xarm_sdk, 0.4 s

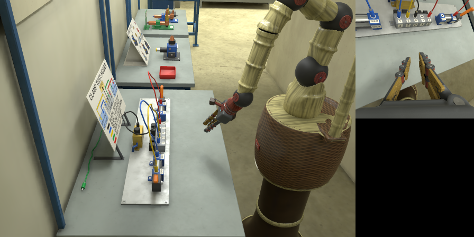R 433 -64 1032, 39 -44 -81, -30 -89 34, 24. Base. Camera 684 1176 1880, -7 -84 -54, -100 7 3
arm.set_servo_cartesian([433.2, -63.9, 1032.2, 156.9, -28.4, -6.9])
arm.set_gripper_position(156)
base.move(0.0, 0.0, 0.0)

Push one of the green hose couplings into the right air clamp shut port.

arm.set_servo_cartesian([432.6, -63.7, 1032.4, 156.9, -28.4, -6.9])
base.move(64.1, 77.5, 5.8)
